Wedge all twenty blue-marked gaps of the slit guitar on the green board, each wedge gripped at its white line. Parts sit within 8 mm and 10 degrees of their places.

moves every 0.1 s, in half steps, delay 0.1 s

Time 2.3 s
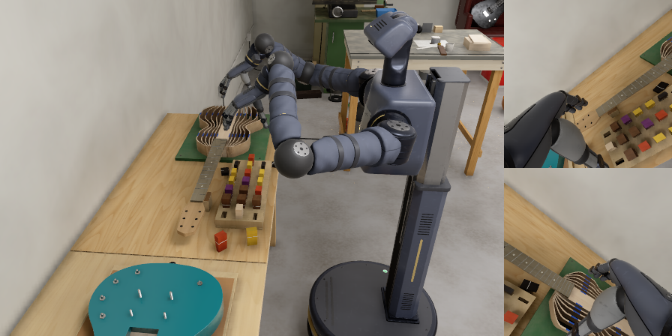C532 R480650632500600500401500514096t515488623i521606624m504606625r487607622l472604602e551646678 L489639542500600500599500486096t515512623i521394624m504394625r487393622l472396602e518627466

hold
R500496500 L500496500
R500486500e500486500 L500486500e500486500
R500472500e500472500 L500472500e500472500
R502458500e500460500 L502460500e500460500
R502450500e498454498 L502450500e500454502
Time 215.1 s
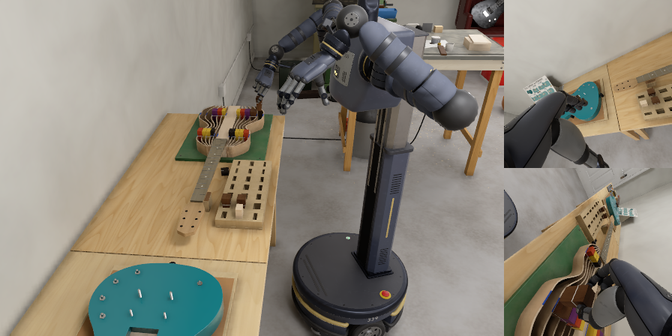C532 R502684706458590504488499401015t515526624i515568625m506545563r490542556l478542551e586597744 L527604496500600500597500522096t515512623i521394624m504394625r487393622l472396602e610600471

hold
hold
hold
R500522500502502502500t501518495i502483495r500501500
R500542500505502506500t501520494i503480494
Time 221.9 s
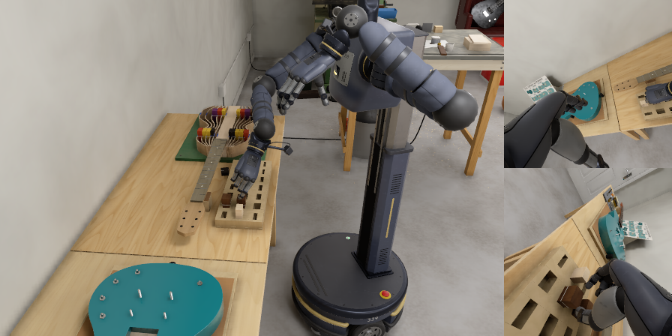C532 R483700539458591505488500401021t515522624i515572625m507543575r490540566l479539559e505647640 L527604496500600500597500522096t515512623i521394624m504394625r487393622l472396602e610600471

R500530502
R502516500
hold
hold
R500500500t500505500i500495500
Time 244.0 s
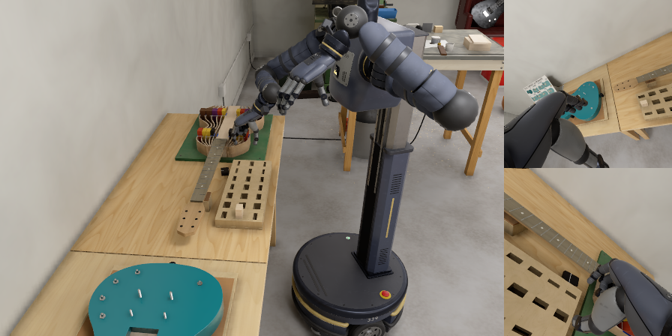C532 R485688608500600500401500511039t515509625i515584626m506543574r490540566l478539560e508650686 L527604496500600500597500522096t515512623i521394624m504394625r487393622l472396602e611600471

hold
R500500500
Rt502501500i500502500
Rt522512500i501514498m499501510r500500502
Rt547535491i504530493m498517537r499502524l500500509
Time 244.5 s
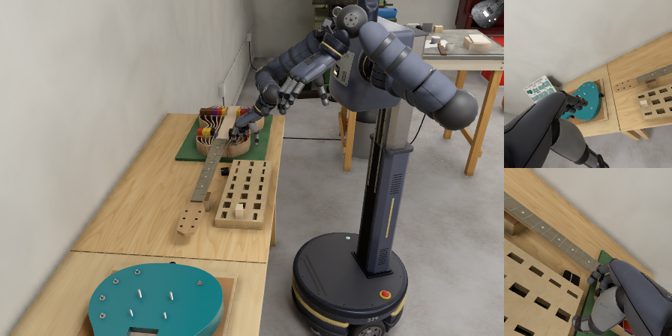C532 R486689607500600500401500512040t516509625i515585626m506543575r490540566l478539560e508651684 L527604496500600500597500522096t515512623i521394624m504394625r487393622l472396602e611600471

Rt553558474i507550478m497564549r496536551l495513534
Rt531572458i509545473m499598524r492588539l486551542
Rt498564457i508527480m500593490r494596511l481577521
Rt484541471r496567484l484568495
Rt484519488i503503496m500516488l494537482
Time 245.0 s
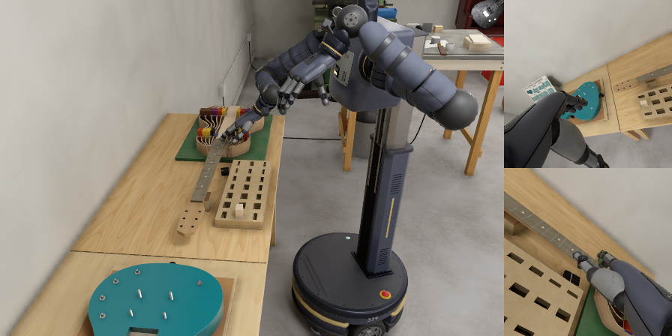C532 R486689607500600500401500512035t568593581i525641599m504644611r483628612l462599603e508651684 L527604496500600500597500522096t515512623i521394624m504394625r487393622l472396602e611600471

Ri501502498m500505495r500510491l500510492
R500500502500500496500t496501501m500502498r500506494l501506494
R499498506498500482500t498501500
R497496508496500468500
R497496510494500462500
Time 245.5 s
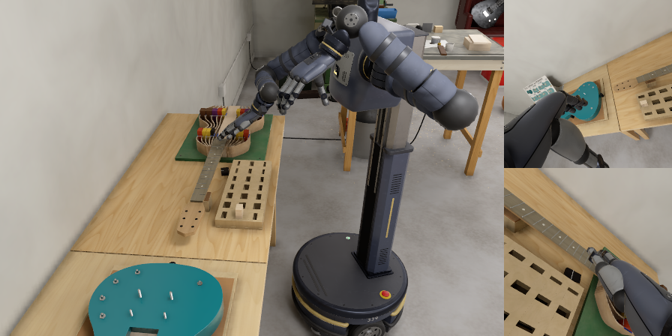C532 R486689607505600500401505512030t556603575i527643597m504653602r483644598l460622586e508651685 L527604496500600500597500522096t515512623i521394624m504394625r487393622l472396602e611600471

R499498512494500462500t501500500
R499500512496500462500
R499502512496500462500t499500500
R499504510494500462500t497501500e497494506
R499508508494500462500
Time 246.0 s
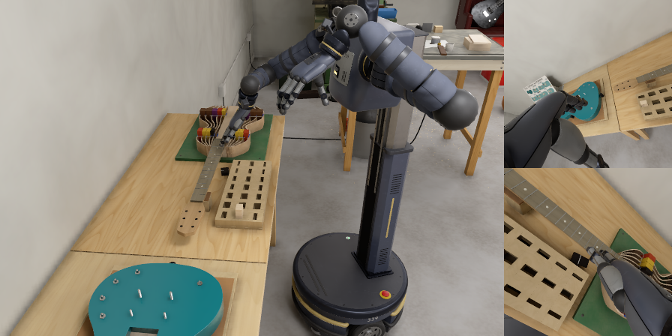C532 R487689610539592495409540511030t557603574i527643597m504654602r482645597l460623585e508650688 L527604496500600500597500522096t515512623i521394624m504394625r487393622l472396602e611600471

R495512507496500464500t496501500
R496514504496500464500t501500500
R496516502496500462500m500501499
R496530504495500458500
R495544507495500452500m502497503
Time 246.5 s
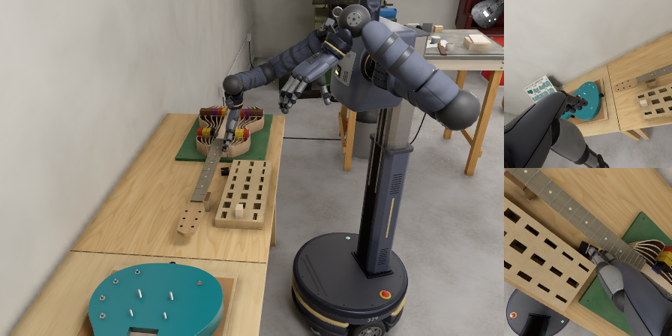C532 R488688611566575491426567509032t555604574i527643597m502659596r482645597l460623585e507649686 L529604496499600500597501522096t515512623i521394624m504394625r487393622l472396602e610600471

R493558509494500450500m503495507e498506482
R484510502500500498500m504493509e500500500
R480510502500500500500
Rm502493508
Rm500498502
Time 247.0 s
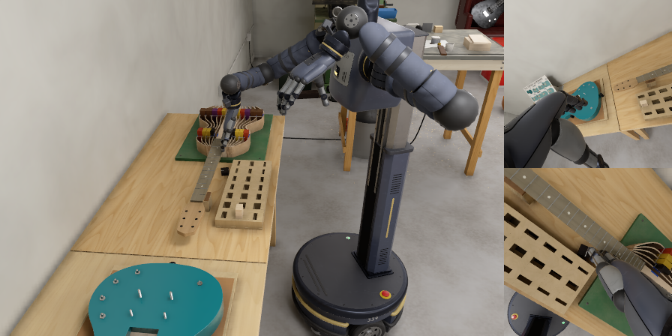C532 R484687610565575490425566509029t556604574i527643597m504653602r483645597l460623585e507648685 L526605496500600500597500522096t515512623i521394624m504394625r487393622l472396602e611600471

hold
R506508501498498484500m500499501
R500506500m500498503
R498506500m500497504
R502506502m501497504
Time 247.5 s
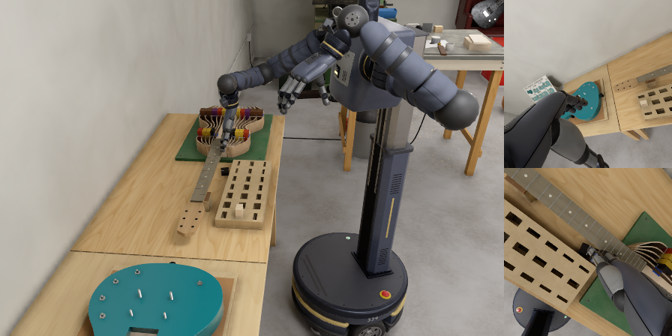C532 R485686610568572490428569508030t556604574i527643597m504656599r483645597l460623585e506648684 L527604496500600500597500522096t515512623i521394624m504394625r487393622l472396602e611600471

R504504502m501495506
R504502502
Rm500494508
R502498500499500492500m500494507
R500490498498500486500m500495506e492488497
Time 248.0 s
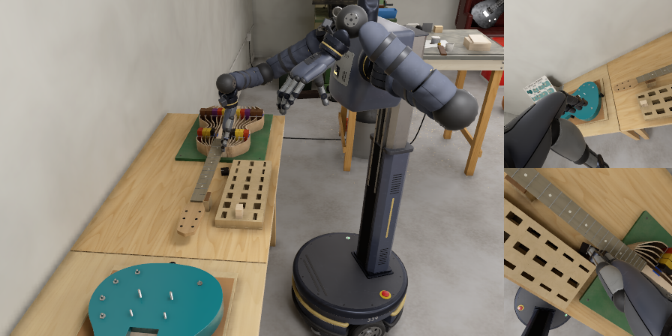C532 R485686610570571490430570508030t556604574i527643597m505655601r483645597l460623585e506648684 L527604496500600500597500522096t515512623i521394624m504394625r487393622l472396602e611600471

R502486498498500482500m500497503e486478498
R504486500498500480500m500502497e484474498
R508494499498500478500m499503496e488478497
R506504499498500480500e490482497
R506522499498500486500e492486499
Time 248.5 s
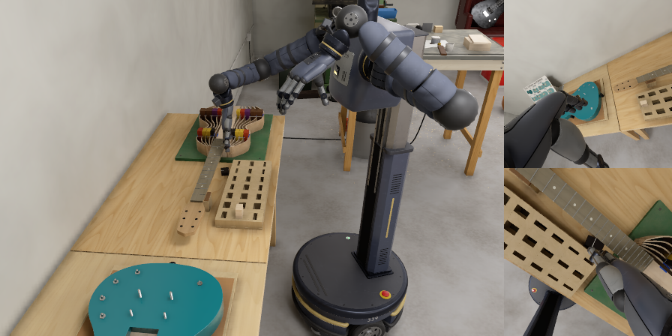C532 R487683610581558489443582507029t556604574i527643597m504652603r483645597l460623585e503643683 L527604496500600500597500522096t515512623i521394624m504394625r487393622l472396602e611600471

R504542500e498498500
R502556502e506512497
R502560502500500500500e509520495
R502554500
R502542500
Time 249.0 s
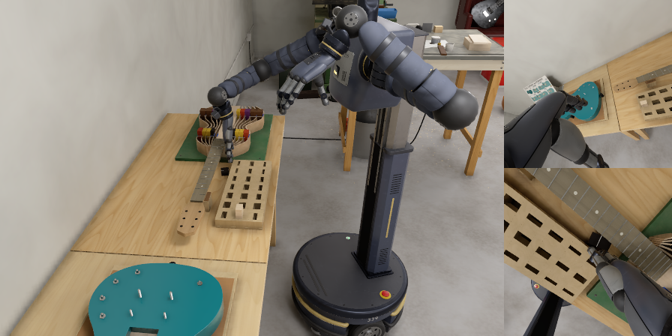C532 R487695610584554489447584506029t556604574i527643597m504653602r483645597l460623585e503643683 L527604496500600500597500522096t515512623i521394624m504394625r487393622l472396602e611600471

R500528500
R498516500
R499508494
R500504486
R500502480
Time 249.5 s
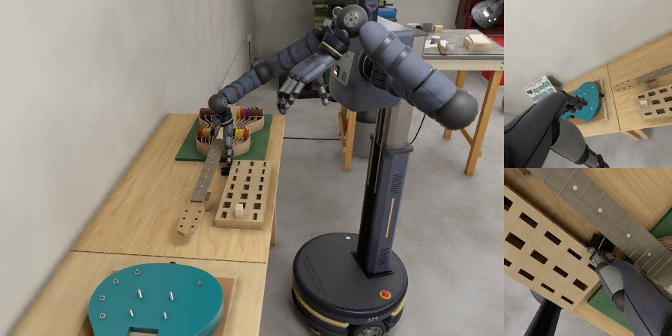C532 R487700609583554489446584507029t556604574i527643597m502653602r483645597l460623585e504646681 L527604496500600500597500522096t515512623i521394624m504394625r487393622l472396602e611600471

R497502476m503501500
R495502476
R498502478
R500504480500500502500m503500499
R502506482501500508500m503501499
